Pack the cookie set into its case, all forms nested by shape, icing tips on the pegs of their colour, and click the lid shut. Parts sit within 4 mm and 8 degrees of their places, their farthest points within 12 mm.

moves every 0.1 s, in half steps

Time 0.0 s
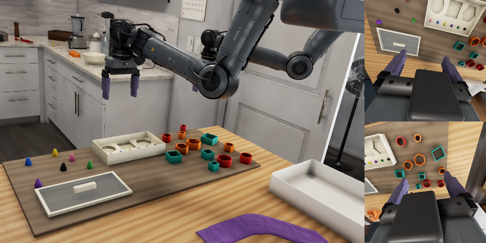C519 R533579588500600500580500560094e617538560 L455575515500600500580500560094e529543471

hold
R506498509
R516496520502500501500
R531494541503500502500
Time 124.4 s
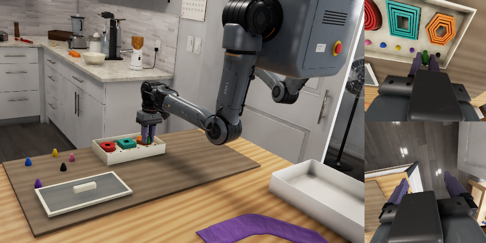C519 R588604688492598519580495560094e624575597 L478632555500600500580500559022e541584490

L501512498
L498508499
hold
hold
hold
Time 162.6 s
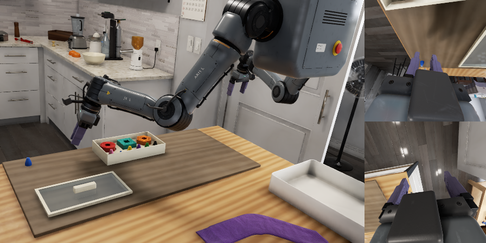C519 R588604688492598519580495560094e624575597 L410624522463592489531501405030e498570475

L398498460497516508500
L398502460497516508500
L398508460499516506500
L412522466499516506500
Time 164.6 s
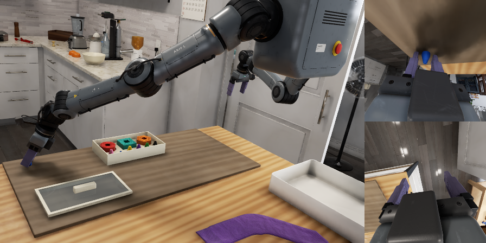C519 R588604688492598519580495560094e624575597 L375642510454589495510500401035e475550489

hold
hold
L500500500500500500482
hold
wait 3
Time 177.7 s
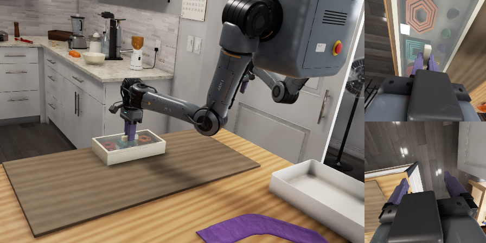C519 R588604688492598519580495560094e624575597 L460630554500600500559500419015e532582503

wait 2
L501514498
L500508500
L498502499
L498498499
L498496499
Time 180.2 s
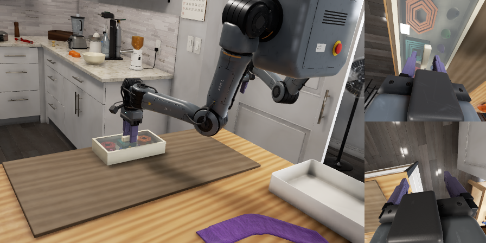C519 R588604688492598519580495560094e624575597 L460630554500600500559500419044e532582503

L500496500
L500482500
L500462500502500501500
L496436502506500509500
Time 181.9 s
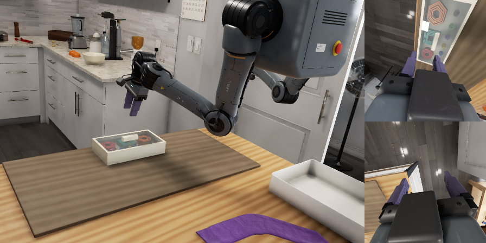C519 R588604688492598519580495560094e624575597 L459601555478596517556527421044e541582506

done
